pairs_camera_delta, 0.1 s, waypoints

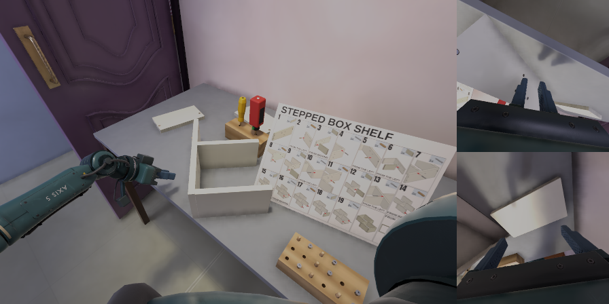R 583 190 462, -25 85 46, 64 50 -58, 110. L -190 71 672, 55 19 81, -78 -22 59, 23. Base. Head -22 42. Camera 579, 0 -74 -67

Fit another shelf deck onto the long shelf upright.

R: position x=-8 y=+34 z=+23 rotation rx=+0.4 ry=-0.1 rz=-0.2 | L: position x=+0 y=+0 z=+0 rotation rx=+0.0 ry=-0.3 rz=+0.4 | base forward=+0 left=+0 turn_left=+0.0 | head pan=+0.1 tilt=-0.5
